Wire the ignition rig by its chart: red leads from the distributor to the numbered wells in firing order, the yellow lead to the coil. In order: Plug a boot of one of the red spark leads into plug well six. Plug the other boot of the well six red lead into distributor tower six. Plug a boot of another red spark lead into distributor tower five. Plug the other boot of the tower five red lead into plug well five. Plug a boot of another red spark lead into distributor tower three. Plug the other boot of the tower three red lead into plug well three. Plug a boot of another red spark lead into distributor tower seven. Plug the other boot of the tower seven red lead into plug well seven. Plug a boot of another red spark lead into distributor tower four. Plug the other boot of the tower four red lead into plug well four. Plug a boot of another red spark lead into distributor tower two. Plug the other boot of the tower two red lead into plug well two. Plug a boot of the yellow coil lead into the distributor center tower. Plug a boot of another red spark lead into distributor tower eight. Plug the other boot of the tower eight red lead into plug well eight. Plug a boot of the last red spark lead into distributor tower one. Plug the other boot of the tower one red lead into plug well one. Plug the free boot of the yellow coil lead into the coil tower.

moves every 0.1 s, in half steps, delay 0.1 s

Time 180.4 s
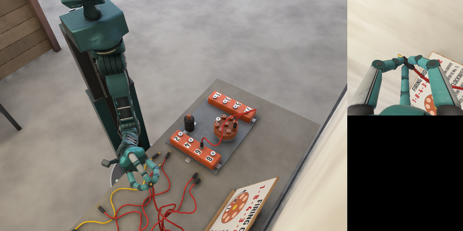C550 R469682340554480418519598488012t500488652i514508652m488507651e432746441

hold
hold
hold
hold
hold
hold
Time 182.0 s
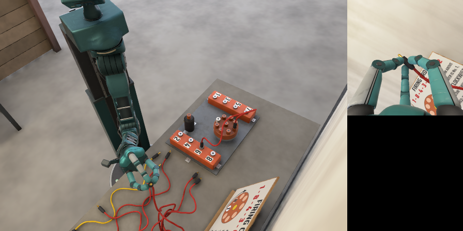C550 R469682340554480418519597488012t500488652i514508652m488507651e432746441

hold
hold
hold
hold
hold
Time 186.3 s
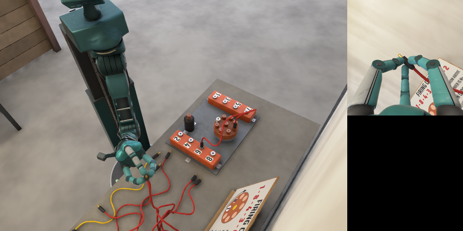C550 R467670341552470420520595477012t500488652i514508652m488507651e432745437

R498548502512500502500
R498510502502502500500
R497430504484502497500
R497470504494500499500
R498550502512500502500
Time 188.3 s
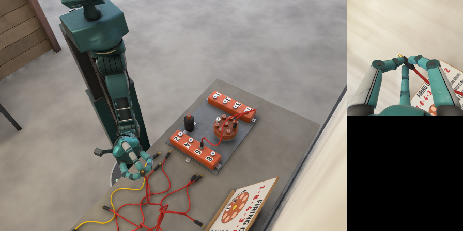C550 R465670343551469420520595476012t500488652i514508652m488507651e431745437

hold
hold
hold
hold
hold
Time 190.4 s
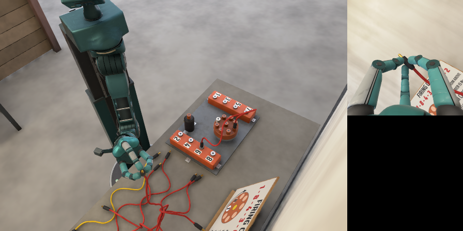C550 R465670343551469420520595476012t500488652i514508652m488507651e431745437

hold
hold
hold
hold
hold
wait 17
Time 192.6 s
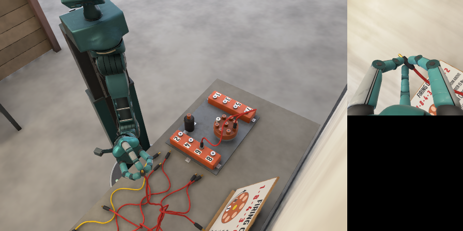C550 R465670343551469420520595476012t500488652i514508652m488507651e431745437

hold
hold
hold
hold
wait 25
R497442495485498495500
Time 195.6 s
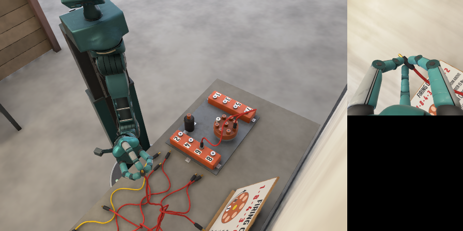C550 R465670343551469420520595476012t500488652i514508652m488507651e431745437

R494402491475496493500
R490464488487496495500
R490544488505496497500
R490506490495496495500
R491432492479494494500
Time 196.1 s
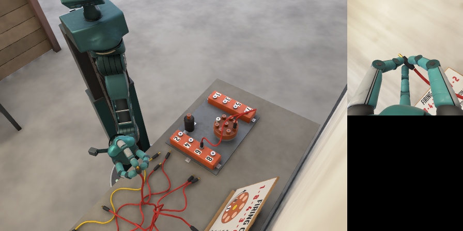C550 R463664341552461424524592469012t500488652i514508652m488507651e431743431

R492470488489494496500
R490542486507496497500
R490506488498496498500
R491432492482494497500
R492470490490494498500
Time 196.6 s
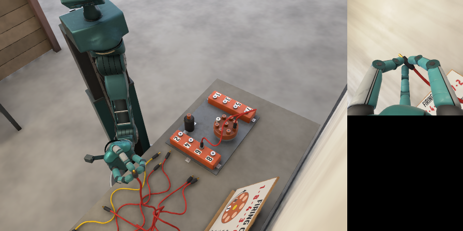C550 R461660338554454429529589464012t500488652i514508652m488507651e431741426

R490544488508494501500
R490506488502496500500
R492432490486496497500
R492468490494496499500
R492542490512496500500
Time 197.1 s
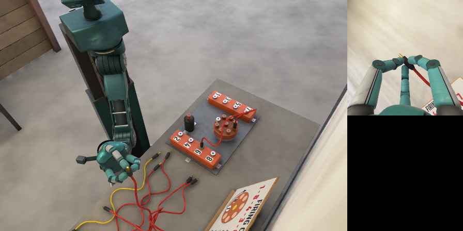C550 R459652336557449436532586460012t500488652i514508652m488507651e430737418

R492506490504496499500
R491432492488496498500
R492468490494496499500
R490542488511496498500
R490506488504496499500
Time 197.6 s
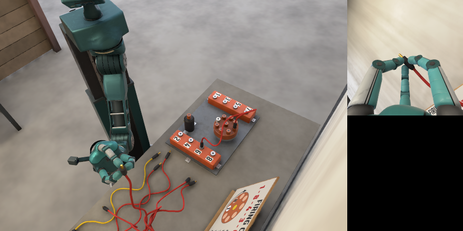C550 R457649333559448438534586461012t500488652i514508652m488507651e428734414

R492432490488496500500
R492468490496494499500
R492552490513496498500t500500501
R495564495514498499500t500499502
R500524502
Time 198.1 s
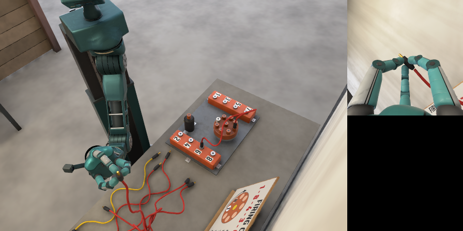C550 R454652330561450439537586466012t500488652i514508652m488507651e427734413

hold
R500500500
Rt500500499
hold
R498498500
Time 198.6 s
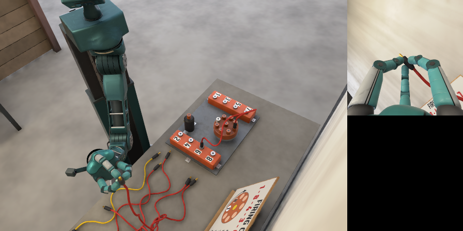C550 R454655330561451438537587468012t500488653i514508652m488507651e427735415

R498498500
hold
Rt500501500
hold
hold
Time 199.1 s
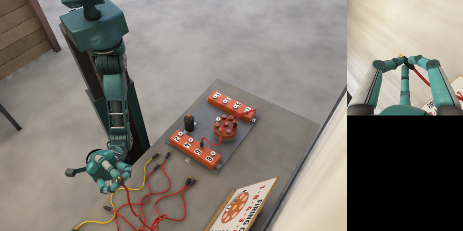C550 R454655330561451438537587468012t500488653i514508652m488507651e427735415

hold
hold
hold
hold
R498440498490500500500
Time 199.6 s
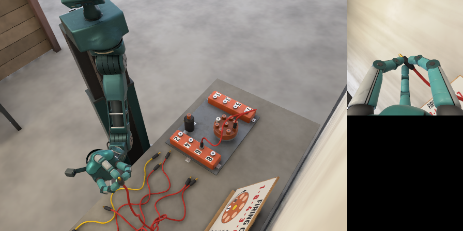C550 R454655330561451438537587468012t500488653i514508652m488507651e427735415

R497398495482500501500
R497458495494500501500
R497540495512500500500
R496500497504500499500
R496428497488500500500
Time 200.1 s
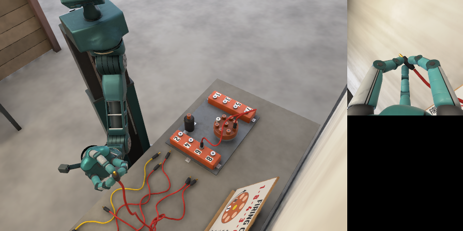C550 R453648328561450439537586465012t500488653i514508652m488507651e426732410

R497466495496500499500
R495540495512500500500
R496502497504500501500
R496428499490500500500
R496464497496500499500
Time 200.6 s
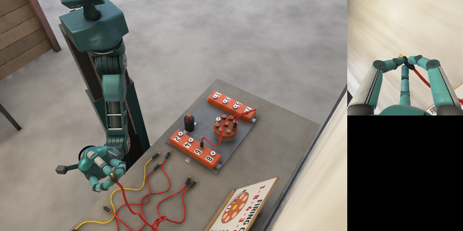C550 R452643327561450439537586465012t500488653i514508652m488507651e425730407

R497538495510502500500
R497502495504502501500
R496428497490500500500
R496464497496500499500
R495538495510500500500
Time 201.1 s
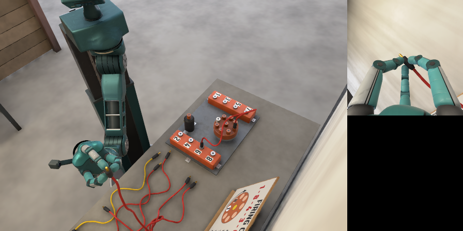C550 R451634326561448441537585463012t500488653i514508652m488507651e425725402

R495502495504500501500
R496428497490500500500
R496464497496500499500
R497536495510500500500
R497502495504500499500
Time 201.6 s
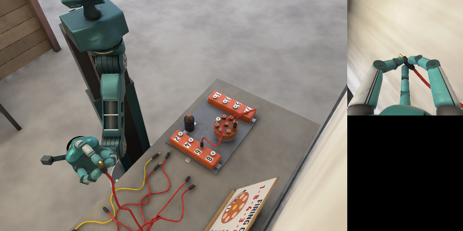C550 R450630325561448441537585463012t500488653i514508652m488507651e424722399

R496428497490500500500
R496466497496500501500
R497548495510500500500
R498562498513500498500
R500526502
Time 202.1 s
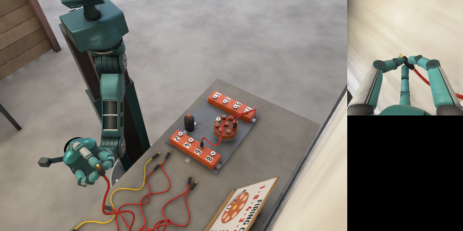C550 R449631324561450439537587466012t500488653i514508652m488507651e424722400

hold
R500500500
hold
hold
hold
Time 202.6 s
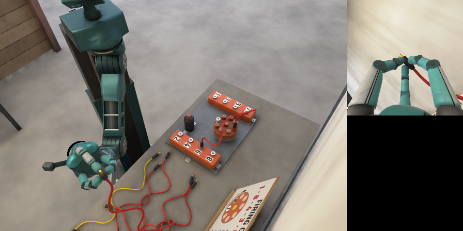C550 R449635324561451438537587468012t500488653i514508652m488507651e424724401

hold
hold
hold
hold
hold
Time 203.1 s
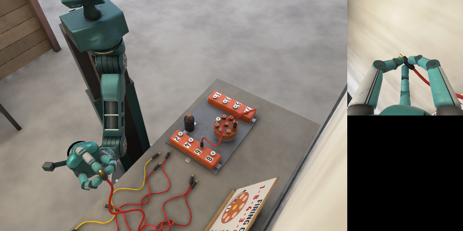C550 R449635324561451438537587468012t500488653i514508652m488507651e424724401

hold
hold
hold
hold
hold
hold
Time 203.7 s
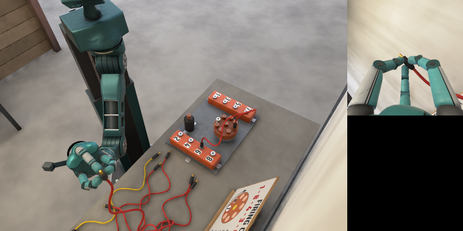C550 R449635324561451438537587468012t500488653i514508652m488507651e424724401

hold
hold
hold
hold
hold
hold
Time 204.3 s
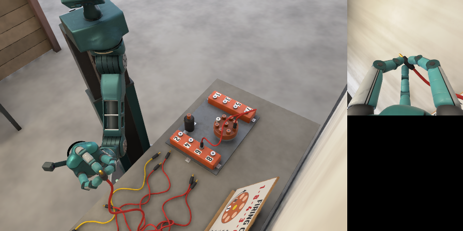C550 R449635324561451438537587468012t500488653i514508652m488507651e424724401

hold
hold
hold
hold
hold
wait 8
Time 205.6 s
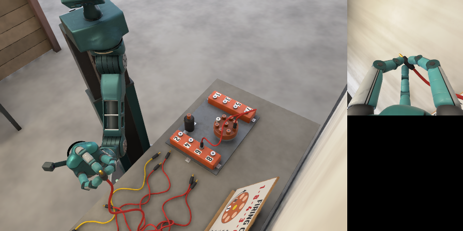C550 R449635324561451438537587468012t500488653i514508652m488507651e424724401

hold
hold
hold
hold
hold
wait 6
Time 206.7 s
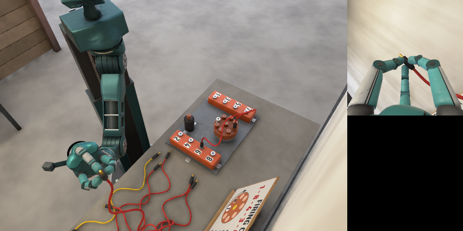C550 R449635324561451438537587468012t500488653i514508652m488507651e424724401

hold
hold
hold
hold
hold
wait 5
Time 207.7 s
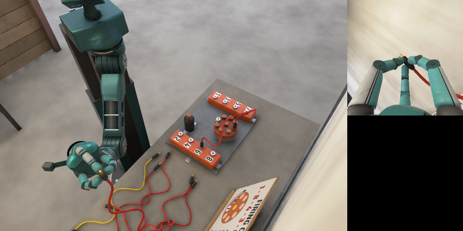C550 R449635324561451438537587468012t500488653i514508652m488507651e424724401

hold
hold
hold
hold
hold
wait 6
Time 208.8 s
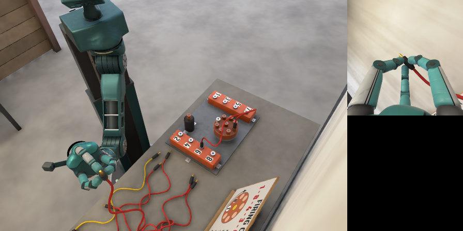C550 R449635324561451438537587468012t500488653i514508652m488507651e424724401

hold
hold
hold
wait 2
R504440503492500500500
R507396503486500501500
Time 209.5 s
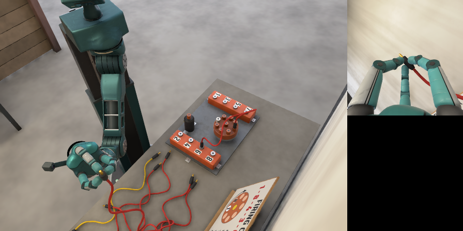C550 R449634324561451438537587468012t500488653i514508652m488507651e424724401

R509454506496500501500
R507538505510500500500
R507502505504500499500
R509426508490500500500
R509464508496500499500
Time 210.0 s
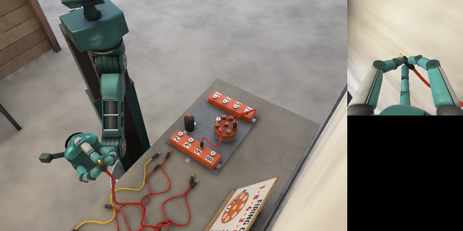C550 R451623325561449440537586464012t500488653i514508652m488507651e424720397

R507538503510500500500
R507500503504500501500
R509426508492500500500
R509464508496500499500
R507538505508500500500
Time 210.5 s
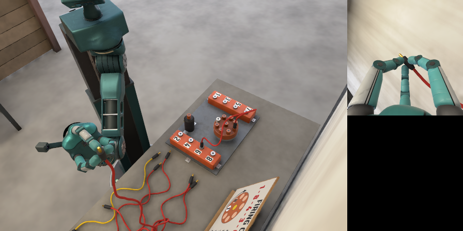C550 R453614327561448441537585463012t500488653i514508652m488507651e426715393

R507500503502502500500
R509426508492500500500
R509462508498500500500
R505546505510500500500
R504560503510500500500
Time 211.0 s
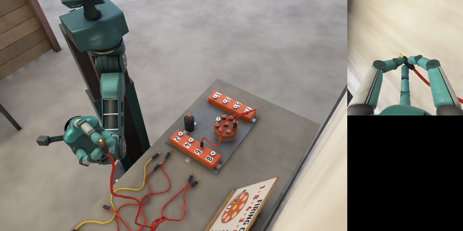C550 R455614328561449439537586465012t500488653i514508652m488507651e427712391

R504524503
R502502502
hold
hold
hold
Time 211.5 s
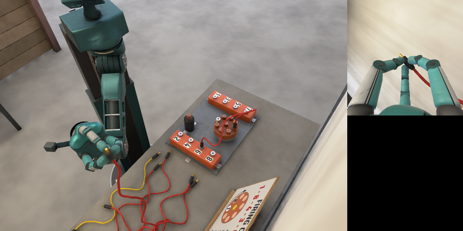C550 R456620328561451438537587468012t500488653i514508652m488507651e427718395

hold
hold
hold
hold
hold
